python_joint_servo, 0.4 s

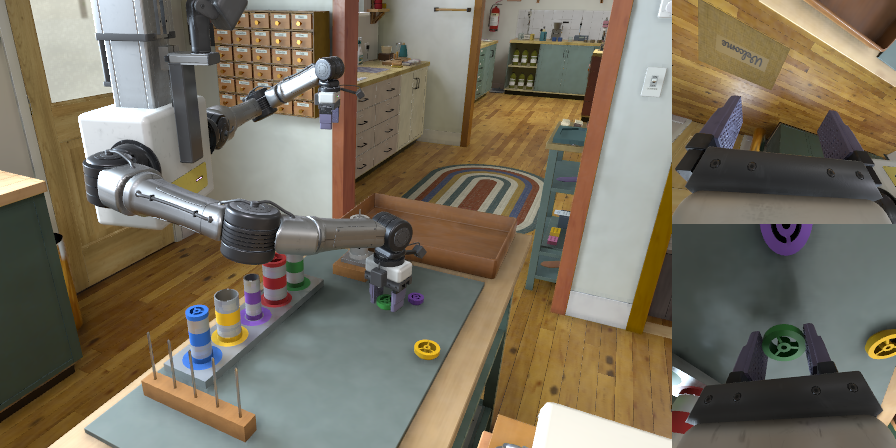R joints 85 23 -100 71 -90 77 -13, 630 -133 877, 0 0 -100, 88 -47 0, 46. L joints -7 89 34 113 100 -115 24, 345 517 1135, 0 0 -100, 0 -100 0, 94. Torso joints 460. Base. Camera 729 -1152 1513, -19 90 -40, 98 21 0
right.servo_j([1.488, 0.395, -1.748, 1.235, -1.579, 1.346, -0.233])
right.gripper.move(0.046)
left.servo_j([-0.128, 1.549, 0.602, 1.966, 1.744, -2.015, 0.425])
left.gripper.move(0.094)
torso.move(0.460)
base.move(0.000, 0.000, 0.000)

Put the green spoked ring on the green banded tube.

right.servo_j([1.496, 0.397, -1.744, 1.238, -1.573, 1.357, -0.232])
right.gripper.move(0.042)
